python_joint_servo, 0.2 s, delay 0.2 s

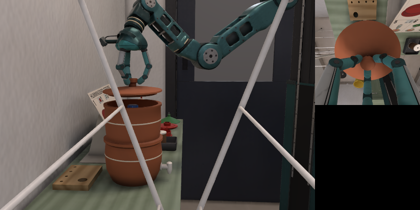R joints 4 47 88 25 -101 152, 621 4 327, 0 0 -100, -81 -58 0, 29, tips 0 -22 152, 20 12 152, -20 12 151. Torso joints 731. Base. Camera 857 1001 418, -30 -94 -17, -95 31 -1
arm.servo_j([0.074, 0.821, 1.533, 0.433, -1.763, 2.659])
arm.gripper.move(0.029)
arm.move_thumb(0.000, -0.022, 0.152)
arm.move_index(0.020, 0.012, 0.152)
arm.move_middle(-0.020, 0.012, 0.151)
torso.move(0.731)
base.move(0.000, 0.000, 0.000)

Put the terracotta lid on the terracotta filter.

arm.servo_j([0.077, 0.789, 1.526, 0.427, -1.725, 2.638])
arm.gripper.move(0.015)
arm.move_thumb(0.000, -0.001, 0.141)
arm.move_index(-0.005, -0.003, 0.136)
arm.move_middle(0.004, -0.002, 0.137)
